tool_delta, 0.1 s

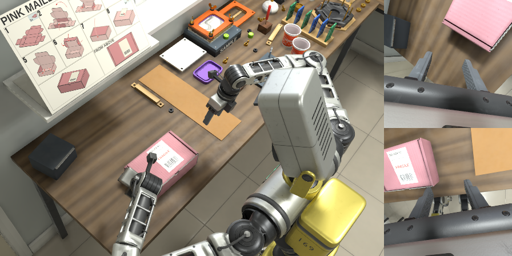R 160 1113 880, -24 97 -2, 64 18 75, 60. L -104 1156 625, -31 83 46, 80 49 -34, 60. Base. Camera 1303, 6 80 59, 100 -8 0

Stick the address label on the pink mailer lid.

done
